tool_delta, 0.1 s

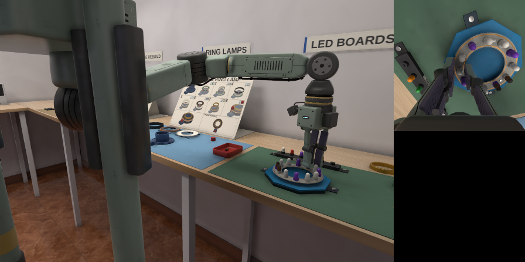R 312 225 575, 0 100 0, -88 0 -48, 17. Base. Camera 1096, 0 25 97, 100 0 0

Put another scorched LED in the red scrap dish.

R500500496500500500507 B500500500
